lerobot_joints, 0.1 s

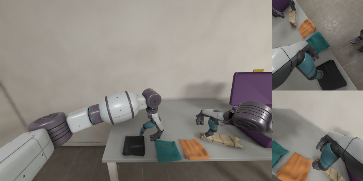R joints 66 79 -38 125 50 -61 48, 671 -391 958, 14 0 -99, 99 0 14, 55, tips 21 20 153, 30 96 154, 6 96 155. L joints 104 19 -77 94 -103 92 163, 672 -68 895, 1 50 -87, -1 87 50, 54, tips 21 -21 153, 30 -95 155, 6 -95 155. Torso joints 403. Base. Head 0 24. Camera 240 0 1389, 91 0 -41, 0 -100 0
{"right_j1.pos": 66.4, "right_j2.pos": 78.9, "right_j3.pos": -37.6, "right_j4.pos": 124.9, "right_j5.pos": 50.4, "right_j6.pos": -61.4, "right_j7.pos": 48.2, "right_grip.pos": 47, "right_thumb_x.pos": 20.8, "right_thumb_y.pos": 20.2, "right_thumb_z.pos": 153.2, "right_index_x.pos": 30.1, "right_index_y.pos": 95.8, "right_index_z.pos": 154.3, "right_middle_x.pos": 5.5, "right_middle_y.pos": 96.4, "right_middle_z.pos": 154.6, "left_j1.pos": 104.4, "left_j2.pos": 18.5, "left_j3.pos": -77.1, "left_j4.pos": 94.2, "left_j5.pos": -102.7, "left_j6.pos": 91.7, "left_j7.pos": 163.1, "left_grip.pos": 45, "left_thumb_x.pos": 21.4, "left_thumb_y.pos": -21.0, "left_thumb_z.pos": 153.2, "left_index_x.pos": 30.3, "left_index_y.pos": -95.2, "left_index_z.pos": 154.7, "left_middle_x.pos": 5.7, "left_middle_y.pos": -95.4, "left_middle_z.pos": 154.8, "t1.pos": 403.2, "forward.pos": 0.0, "left.pos": 0.0, "turn_left.pos": 0.0, "pan.pos": 0.0, "tilt.pos": 24.1}

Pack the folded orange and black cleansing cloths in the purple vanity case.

{"right_j1.pos": 66.5, "right_j2.pos": 78.8, "right_j3.pos": -37.6, "right_j4.pos": 124.9, "right_j5.pos": 50.3, "right_j6.pos": -61.6, "right_j7.pos": 48.2, "right_grip.pos": 47, "right_thumb_x.pos": 20.9, "right_thumb_y.pos": 20.0, "right_thumb_z.pos": 153.2, "right_index_x.pos": 30.1, "right_index_y.pos": 95.9, "right_index_z.pos": 154.3, "right_middle_x.pos": 5.6, "right_middle_y.pos": 96.4, "right_middle_z.pos": 154.6, "left_j1.pos": 101.4, "left_j2.pos": 22.7, "left_j3.pos": -73.5, "left_j4.pos": 97.0, "left_j5.pos": -101.1, "left_j6.pos": 86.5, "left_j7.pos": 160.8, "left_grip.pos": 49, "left_thumb_x.pos": 21.7, "left_thumb_y.pos": -18.8, "left_thumb_z.pos": 153.2, "left_index_x.pos": 30.2, "left_index_y.pos": -97.1, "left_index_z.pos": 154.7, "left_middle_x.pos": 5.8, "left_middle_y.pos": -97.3, "left_middle_z.pos": 154.7, "t1.pos": 403.2, "forward.pos": 0.1, "left.pos": 0.0, "turn_left.pos": 0.0, "pan.pos": 0.0, "tilt.pos": 24.1}
